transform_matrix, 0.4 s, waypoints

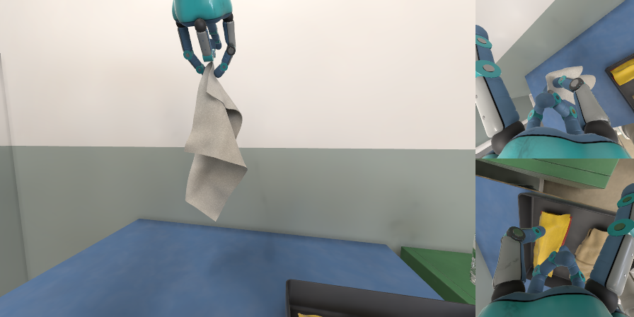R 386 -295 126, 24 0 -97, -78 60 -19, 34, tips 0 -28 123, 98 0 106, 0 20 123, 17 0 79. L 495 106 448, 68 0 -74, 7 -100 6, 1, tips 0 5 121, 98 0 107, 0 -9 123, 17 0 79. Base. Head 9 6. Camera 167 14 325, 98 15 -10, 15 -99 0
right matrix: -0.580 -0.778 0.243 0.386 -0.802 0.598 0.000 -0.295 -0.145 -0.195 -0.970 0.126; gripper: 0.034; thumb: 0.000 -0.028 0.123; index: 0.098 0.000 0.106; middle: 0.000 0.020 0.123; ring: 0.017 0.000 0.079
left matrix: 0.733 0.065 0.677 0.495 0.089 -0.996 -0.001 0.106 0.674 0.061 -0.736 0.448; gripper: 0.001; thumb: 0.000 0.005 0.121; index: 0.098 0.000 0.107; middle: 0.000 -0.009 0.123; ring: 0.017 0.000 0.079
base: 0.000 0.000 0.000
head: 0.150 0.098

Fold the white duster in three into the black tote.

right matrix: -0.580 -0.778 0.242 0.386 -0.802 0.598 0.000 -0.295 -0.145 -0.195 -0.970 0.125; thumb: 0.000 -0.029 0.123; index: 0.097 0.000 0.106
left matrix: 0.733 0.065 0.677 0.494 0.089 -0.996 -0.001 0.105 0.674 0.061 -0.736 0.448; gripper: 0.000; thumb: 0.000 -0.001 0.118; middle: 0.000 -0.002 0.119
base: 0.000 0.000 0.001
